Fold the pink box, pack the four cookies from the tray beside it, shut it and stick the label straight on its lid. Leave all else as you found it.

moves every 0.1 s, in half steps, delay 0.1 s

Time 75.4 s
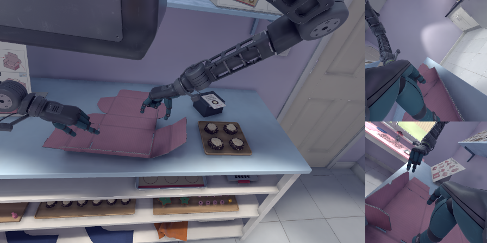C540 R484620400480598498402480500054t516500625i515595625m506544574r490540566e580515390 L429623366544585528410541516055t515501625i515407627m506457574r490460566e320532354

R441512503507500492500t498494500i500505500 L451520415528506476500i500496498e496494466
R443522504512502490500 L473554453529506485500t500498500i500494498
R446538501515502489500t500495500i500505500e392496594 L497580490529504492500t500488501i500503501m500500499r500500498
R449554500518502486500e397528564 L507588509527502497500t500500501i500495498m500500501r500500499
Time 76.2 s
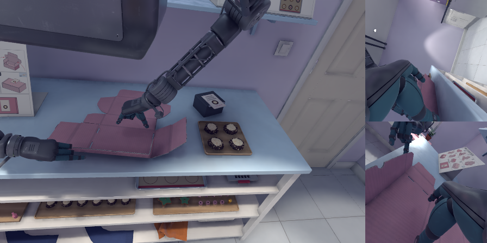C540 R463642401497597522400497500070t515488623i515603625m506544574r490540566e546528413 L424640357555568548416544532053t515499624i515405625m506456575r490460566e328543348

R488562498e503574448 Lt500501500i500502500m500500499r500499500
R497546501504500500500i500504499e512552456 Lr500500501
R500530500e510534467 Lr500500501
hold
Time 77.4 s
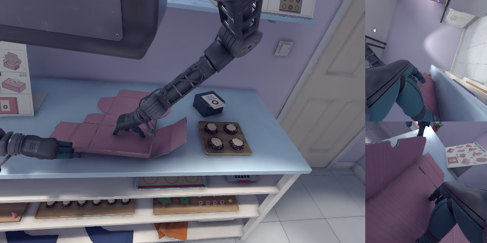C540 R461652400499596528400499500074t513486622i514606624m506544574r490540566e547540404 L423640363555567550416544533053t515500625i515407625m506456574r490460566e327543350

Rt505505502 L499478553
Rt506505502 L512472554494500500500
R504514501i503502500 L525472552487500500500
Rt506506502 L538472546481500499500
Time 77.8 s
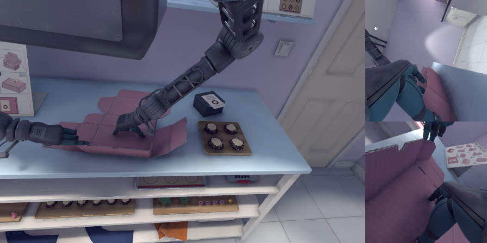C540 R461652400499596528400499500073t513486622i514606623m506544574r490540566e548540404 L425636373555569547416545531054t517501624i515407625m506456574r490460566e326540355

Rt507506502 L545474538477500500500t497499500
L554480527474500501500
Ri503501500 L558486516476500502500
Rt507507502 L563492502477500500500t498497500
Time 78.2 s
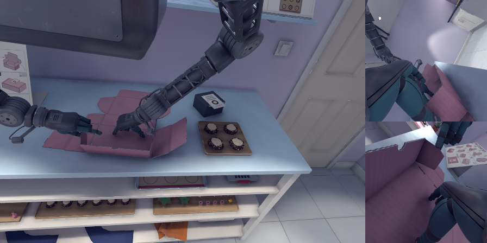C540 R461652400499596528400499500074t514486622i515607623m506544574r490540566e548540404 L435632379554576535416549523055t515501624i515407625m506456574r490460566e328542362

L560500493475500499500
Rt508507502i503500500 L558508481475500499500
Rt508508502 L549516472478500500500
L539524459
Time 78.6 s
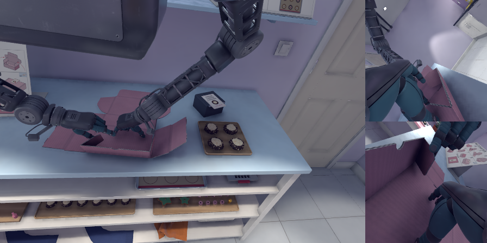C540 R461652400499596528400499500074t515486622i515607623m506544574r490540566e547540404 L447633376554581522416553515053t513500624i515407625m506456574r490460566e334547366

Ri503499501 L526526459t501498500
Rt507507502i502498501 L512516473
Rt507505501 L498500499t502499500
Ri502497501 L486486520
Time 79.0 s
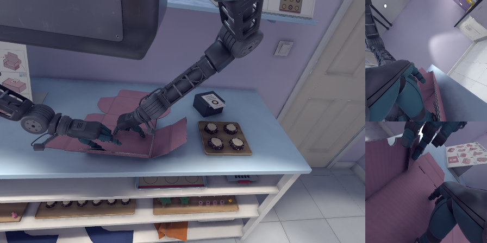C540 R461652401500596528400500500074t515487622i516608623m506544574r490540566e547540404 L450637371554581521416552514052t513498624i515407625m506456574r490460566e336551363

L475478533503500499500
Rt508504501i502496502 L463478535509500499500t502500500
Rt509504501i502495502 L458482527515502499500t502501501
L457490518519500501500t501501500
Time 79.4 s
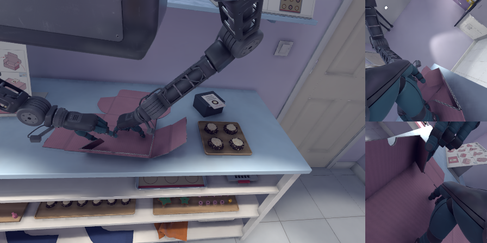C540 R462652401500596528400500500074t515487622i516608623m506544574r490540566e547540404 L444633377555580525416552517052t515498624i515407625m506456574r490460566e332546366

Ri502494502 L457494512517500500500t500501500
R503516497t507505501i501493502 L459498502515500499500e481482488
Ri501492502 L462502499515500499500e485484490
Rt506505501i501491503 L464506493515500501500
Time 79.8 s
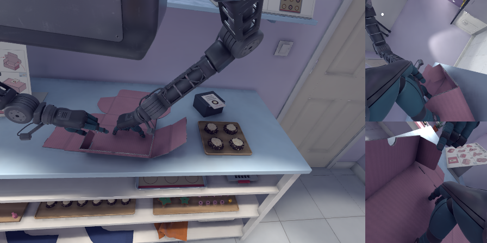C540 R461652401499596528400499499074t515486622i515607623m506544574r490540566e547540404 L436632379555576534416550523053t515499624i515407625m506456574r490460566e328542363

Rt506505500i502489503 L469506492513500500500
Rt505505501i502488504
R503516499499502502500t503505501i502486504 L494502498
Rt500506501i502485504
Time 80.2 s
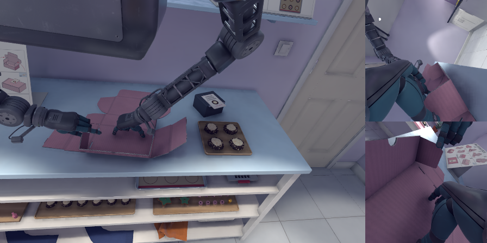C540 R461652400498596528400498499074t514485621i515606623m506544574r490540566e548541403 L432632379555574538416548526053t515499624i515407625m506456574r490460566e327540361

Rt504506502
R506514500t505506502
Rt502507502 L493498506495498502500t500499500i500501500
Rt505507502 L472492534479496509500t500491501i500508501m500500499r500500499
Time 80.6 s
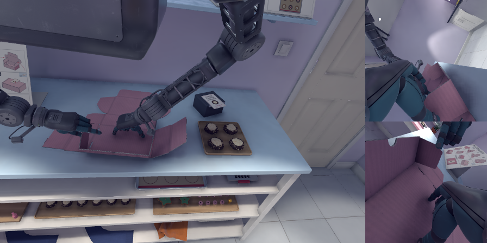C540 R461652400497596528400497499074t513485621i515605624m506544574r490540566e549541403 L431632379554575538416548525053t515499624i515407625m506456574r490460566e326540361

L449488566466496515500t500497499i500504498m500500501
L442490585461494519500t500496497i500504497
L450500582463494520500t500490499i500509500m500500499r500500499
Rt503506502 L465512576470494523500t500500498i500500497m500499500r500500501
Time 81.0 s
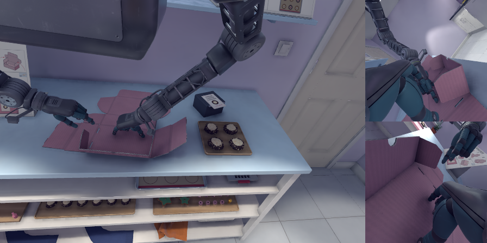C540 R461652400497596528400497499074t514486620i515605624m506544574r490540566e549541402 L421632392543588520410542511042t515492623i515414624m506456574r490460565e323530374

Rt505506502 L472522575476496523500t500499493i500502492m500500501r500500501
L481530572481498523500m500500501
Rt501507502 L483534573485498522500t499499492i500502492
L488536572487498523500t500496491i500504492
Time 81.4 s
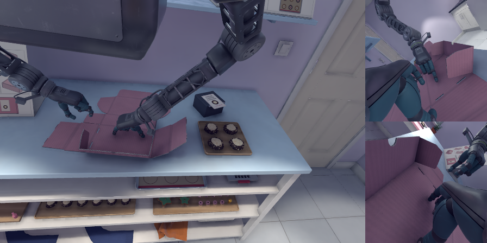C540 R461652400497596528400497499073t514486620i515605624m506544574r490540566e549541402 L416638407528596508404528504039t515490616i515417615m506456575r490460566e329526391

Rt504506503 L487538568487498523500t500494498i500504500m500500499r500500499
L491544565490498522500t500486496i501513497m500500497r500500497
Ri503487504 L492552555493498519500t500496499i501504499m500500499r500500499
Rt506506502 L497550535495498513500t501489496i502511494m500500498r500500498
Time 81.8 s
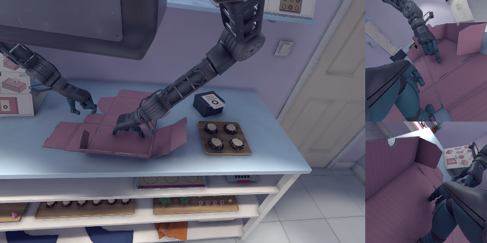C540 R461652400497596528400497500074t513485621i515604624m506544574r490540566e549541403 L413647420514599501401514501023t515479610i516428611m506456572r490460564e340526405

Rt505506502 L500542517499500508500t502483492i503515489m500500497r500500497
Rt503506502 L501534503t500505497i499494498m500500502r500500502
Rt505506502i502487503 L500526500t500511499m500500502
Rt504506502 L501514498
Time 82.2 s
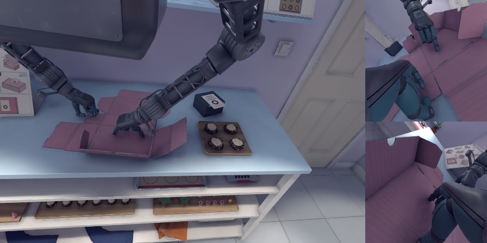C540 R461652400497596528400497500073t514485621i516604624m506544574r490540566e549541403 L413654422510599500401510501022t516479607i517427607m506456573r490460565e346530406

Rt502507502 Lm500500501
Rt505506502 Li500499500
Rt504506502
Rt505506502
hold
Rt500507502 L500504500
Rt505506502 L500506500
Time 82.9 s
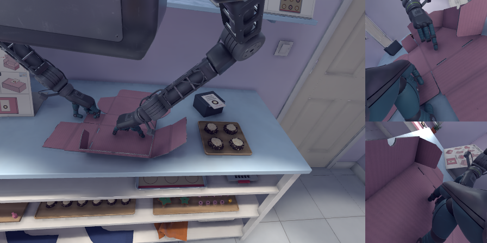C540 R461652400497596528400497499074t514485621i515604624m506544574r490540566e549541403 L413655422510599500401510501030t516484607i516422608m506456574r490460566e346531406

Rt503506502 L501506498
Rt505506502
hold
Rt501507502
Rt503507502
Rt505506502
L501506498
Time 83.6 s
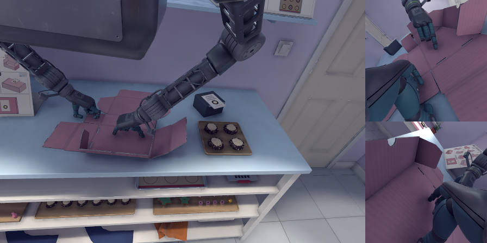C540 R461652400496596528400497499073t514485620i515604624m506544574r490540566e549541402 L413655422510600500400510501029t516483607i516422608m506456574r490460566e346531406

Rt503506502 L501508498
L501510498
Rt504506502
hold
Rt501507502
Rt505506503
Rt504506503
Lt499501501
Rt505507502
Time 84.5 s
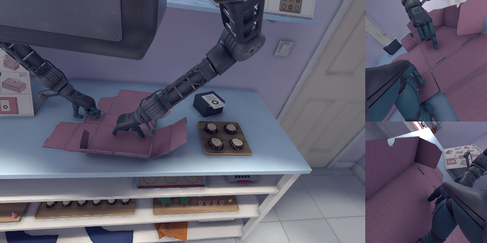C540 R461652400497596528400497499074t514485621i515604624m506544574r490540566e549541402 L412655422509600500400509501029t516483607i516422608m506456574r490460566e346531406

Lt499502501
Rt503507502
Rt505506502
Rt504507502
Rt502507502
Rt504506502
Rt501507502
hold
Rt504506502
hold
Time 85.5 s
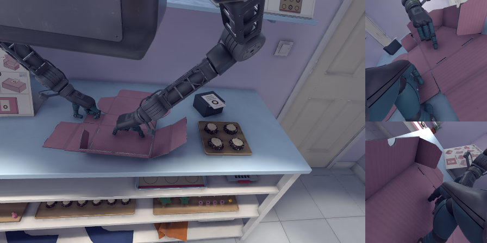C540 R461652400496596528400496499073t513486620i515604624m506544574r490540566e549541402 L413655422510600500400510501030t516484607i516422608m506456574r490460566e346531406

Rt506506503 Lt499501500
Rt504506503
hold
Rt505506502
hold
Rt503507502
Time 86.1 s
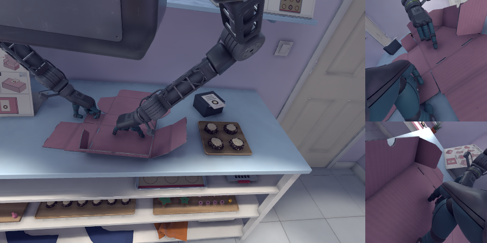C540 R461652400497596528400497499073t514485621i515604624m506544574r490540566e549541403 L413655422510600500400510501030t516484607i516422608m506456574r490460566e346531406

Rt505506502
Rt503506502
Rt500507502
Rt505506502
Rt505506502
Rt505506502
Rt500507502
Rt503506502
Rt505506502
hold
Rt503506502
hold
Rt504506502
hold
Rt501507502
Rt505506502
Rt504506502
Rt505506503 Lt500502501
Rt503506502
Rt504506502
Rt505506502
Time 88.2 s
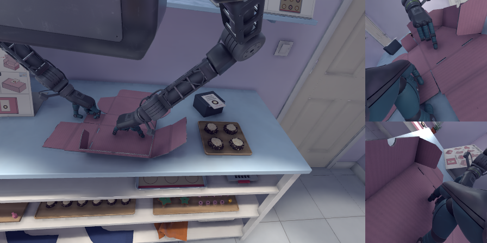C540 R461652400497596528400497499073t514486621i515604624m506544574r490540566e549541402 L413655422510600500400510501030t516484607i516422608m506456574r490460566e346531406

Rt503506502
Rt505506502
Rt504506502
Rt500506502
Rt505506502
Rt504506502 Lt499501501
Rt505506502 Lt499501500
hold
Rt503506502
Rt505506502
hold
Rt501506502
Le500514489
Rt503506502 Le493520480
Rt504506502 Le489524472
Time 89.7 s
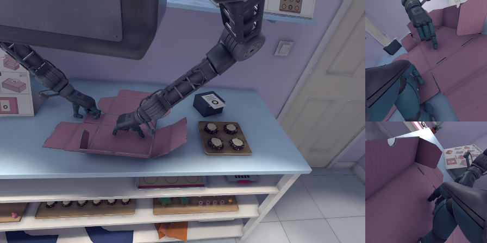C540 R461652400496596528400497499073t513486620i515604624m506544574r490540566e549541402 L413655422510600500400510501030t516484607i516422608m506456574r490460566e345532405

Rt505506502 Le488524470
L501510498499500497500e490526469
Rt503506502 Le490526469
Rt505506502 L500510496e491528467
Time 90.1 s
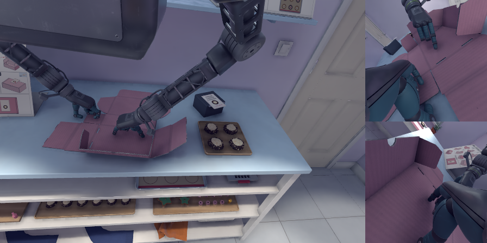C540 R461652400496596528400497499073t514486620i515604624m506544574r490540566e549541402 L413655422510600500400510501030t516484607i516422608m506456574r490460566e343535400

Le492528465
Rt501506502 Le493530461
Lt501501501e494532459
Rt503506502 Le497534458
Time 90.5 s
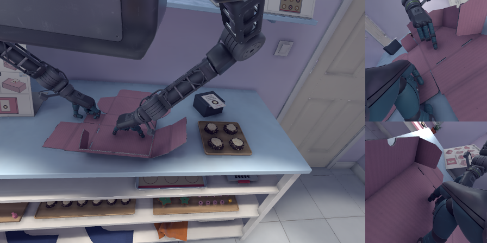C540 R461652400497596528400497499073t514486620i515604624m506544574r490540566e549541402 L413655422510600500400510501030t515484607i516422608m506456574r490460566e341539394

Rt504506502 Le497534458
hold
Le503518480
Rt505506502
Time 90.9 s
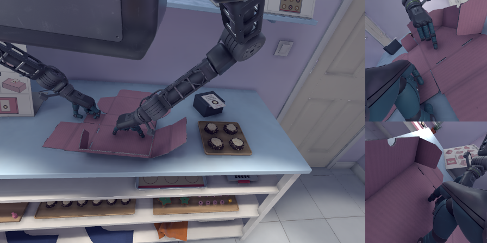C540 R461652400496596528400496499073t514486620i515604624m506544574r490540566e549541402 L413655423510600500400510501029t516484607i516422608m506456574r490460566e340542389

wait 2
Rt503506502
Rt505506502 L502510494
Rt504506502 L508510495
Rt501506502 L513510494t501502501
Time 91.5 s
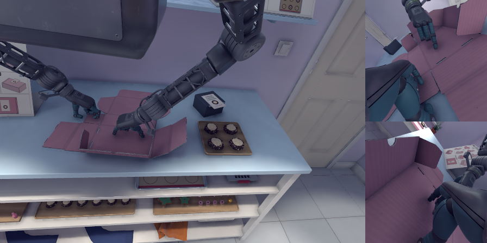C540 R461652401496596528400497499073t514486620i515604624m506544574r490540566e549541402 L413655423510600501400510501029t516484607i516422608m506456574r490460566e340542389

L518510492499500497500
Rt503506503 L522508491
Rt504506503 L524508492t501501500
Rt505506502 L522508493t501500500
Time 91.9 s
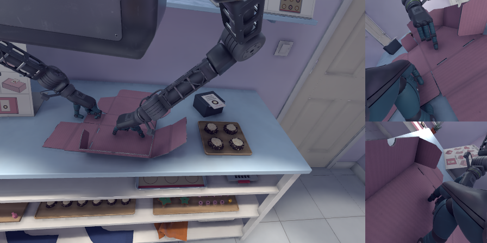C540 R460652400496596528400496499073t513485621i515603624m506544574r490540566e549541402 L415655422509600500400509500031t516485607i516422608m506456574r490460566e341542390

L520508493
Rt504506502 L520508493
Rt505506502
Rt504506503
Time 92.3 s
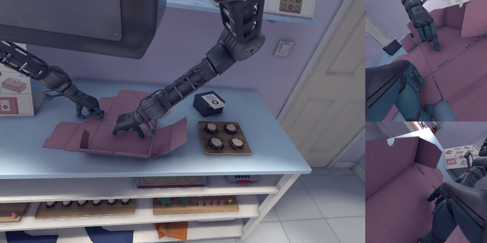C540 R460652400496596528400496499073t514485621i515603624m506544574r490540566e549541402 L416655422509600501400509500032t516486607i516422608m506456574r490460566e341542391

Rt500507502 Lt500498499
Rt505507502 L514504492498500499500
Rt505507502 L513494494499500504500t500497499
Rt503507502 L515482495499502508500t500497499
Rt500507502 L517472496500502513500
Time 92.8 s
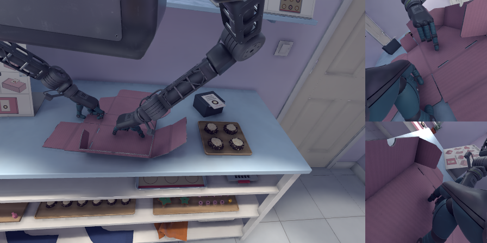C540 R460652400496596528400496499072t514486621i515603624m506544574r490540566e549541402 L417654422506600500400506500032t516486608i516422608m506456574r490460566e341539394

Rt504506502 L520468497499500515500t500496498
L525470497501500515500e526440574
Rt503506502 L525470497499500515500e533444570
Rt504505502 L520474497498500516500t500499500e533454555
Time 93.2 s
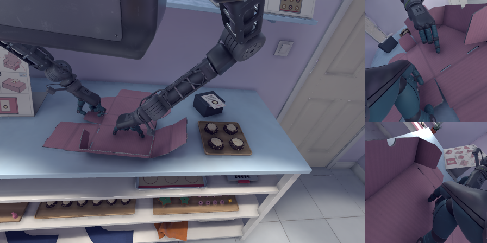C540 R461652400496596528400496500072t514486621i515603624m506544574r490540566e549541402 L420649421496600500400496501028t516482606i516422608m506456574r490460566e346528408

Rt504505502 L512478502501500515500t500502501e523468534
Rt500505502 L509490499e511486515
Rt503505502 Le504496506
Rt502505502 L501500498
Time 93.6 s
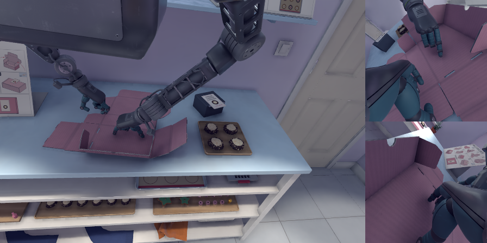C540 R461652400497596528400497500071t514487621i515603624m506544574r490540566e549541402 L421645422489599500401489501029t516484607i516422608m506456574r490460566e349524412

Rt501506502
Rt505505502
hold
Rt503505502
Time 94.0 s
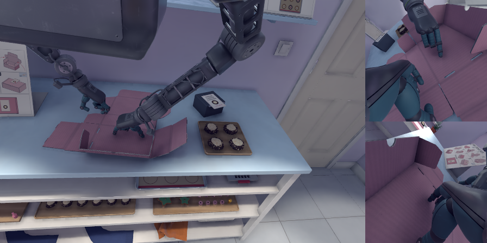C540 R461652400497596528400497500072t514486622i515603624m506544574r490540566e549541403 L422645421489599500401489501030t516484607i516422608m506456574r490460566e348524412

Rt505505501
hold
Rt504505501
Rt502506502
Rt504505502
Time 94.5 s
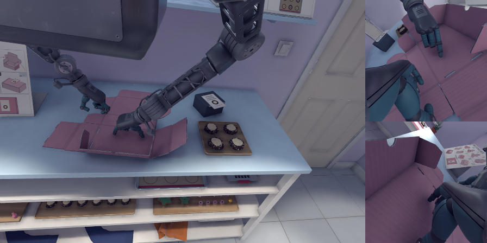C540 R461652400497596528400497499072t515486621i515603624m506544574r490540566e549541403 L422645421489599500401489501030t516484607i516422608m506456574r490460566e348524412

Le487514482
Le479526471
Rt502505502 Le479530466
R509516499t505505502 Le480528467
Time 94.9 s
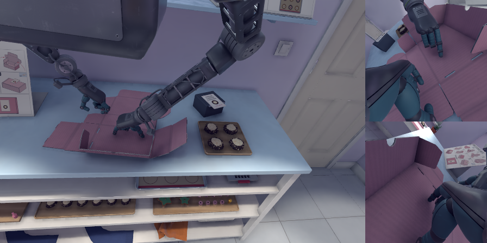C540 R461652400497596528400497500072t514486621i515603624m506544574r490540566e549541403 L422645421489599500401489501030t516484607i516422608m506456574r490460566e345528408

Rt504505502
Rt503505501
hold
Rt505505501
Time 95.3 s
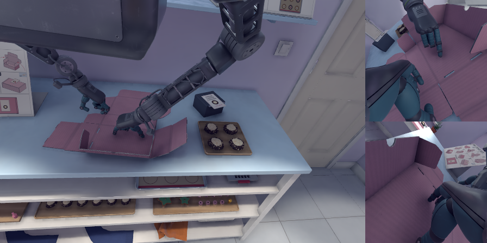C540 R461652400497596528400497500072t514486621i515603624m506544574r490540566e549541403 L421645422489599500401489501030t516484607i516422608m506456574r490460566e344530405

Rt504505502
Rt505505502
Rt504505502
Rt503505502 L490508498500500496500
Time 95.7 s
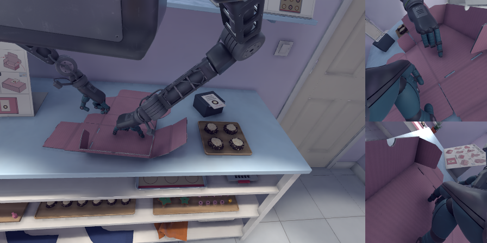C540 R461652400497596528400497500072t514487621i515603624m506544574r490540566e549541403 L422645422489599500401489501030t516484607i516422608m506456574r490460566e344530405

Rt500506501 L475518499498500489500
Rt504505501 L462528499497500484500
L463532501501500481500
Rt503505502i503488503 L469538497500500478500
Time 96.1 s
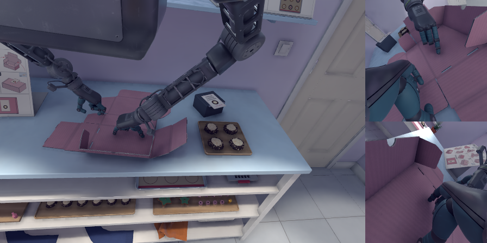C540 R461652400497596528400497500071t514487621i515603624m506544574r490540566e549541402 L416649422498600499400498501030t516484607i516422608m506456574r490460566e340534399

Rt500505502 L479544499500500477500
Rt503505502 L493536497501500481500
Rt505505502 L505518498502500490500
L513506499
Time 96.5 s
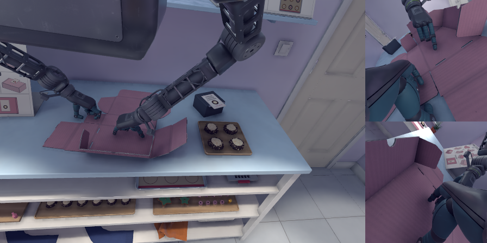C540 R461652400497596528400497500071t514486621i515603625m506544574r490540566e549541402 L413655422510600500400510500029t516484607i516422608m506456574r490460566e340543388

Rt504505502 L520506497501502498500
Rt502506502i503489503 L525508497
Rt505505502 L523508496
Rt504505502 L520508497
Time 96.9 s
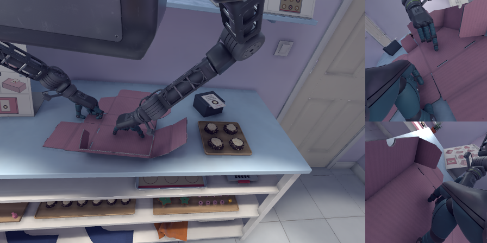C540 R460651400497596528400497500072t514486621i515602625m506544574r490540566e549541403 L416655422510600500400510500030t516484607i516422608m506456574r490460566e341543389

Rt503506502 L523508496
L524508494
Rt505506501 Lt498499499
Rt504507502 Lt498498499
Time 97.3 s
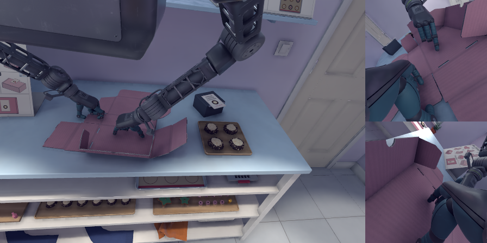C540 R460651400496596528400496499072t515485621i515601625m506544574r490540566e549541402 L417655423509600500400509500032t517486607i516422608m506456574r490460566e341543390

Rt505507502 Lt498497499
Rt502507502i503491502 L519502494500502500500
Rt504507502 L517490496500502504500
L520478497501502509500t499496499
Rt502506502 L518470496500500513500
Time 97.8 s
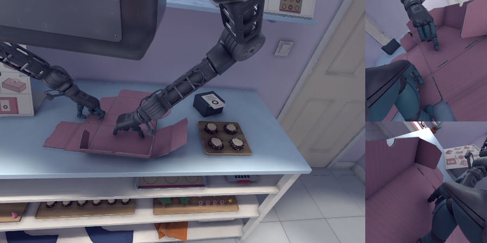C540 R461651400497596528400496500072t515486621i515601625m506544574r490540566e549541402 L418654422506600500400506501032t515486608i516422608m506456574r490460566e341540394

Rt499506502 L520468497499500515500t500496498
Rt503506502i504490502 L523470496499502515500e525444569
L527470495500502517500t500495497e532448568
Rt502506502 L529472496500500517500e535454560
